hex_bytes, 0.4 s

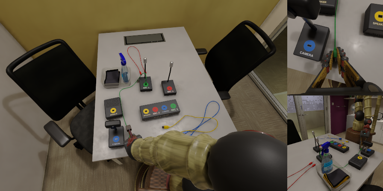R -72 826 211, -17 91 38, 91 0 42, 12. Base. Head 3 58. Camera 853, 0 85 53, 100 0 0

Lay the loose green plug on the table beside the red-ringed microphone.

8D580E6AB800800800FFF800800800800800
